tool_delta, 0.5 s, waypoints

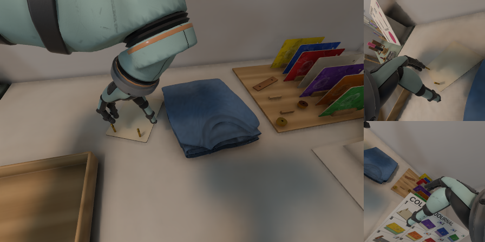R 355 12 121, 0 100 0, -7 0 100, 81, tips 13 -10 103, 18 89 104, 3 90 105. L -95 259 217, 13 99 1, 98 -13 -17, 76, tips 13 5 104, 18 -82 105, 3 -84 105. Base. Head -4 24. Camera 329, 3 78 63, 100 -3 0

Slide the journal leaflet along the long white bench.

R500500500 L500481506501504505504t500502500i500497500m500498500
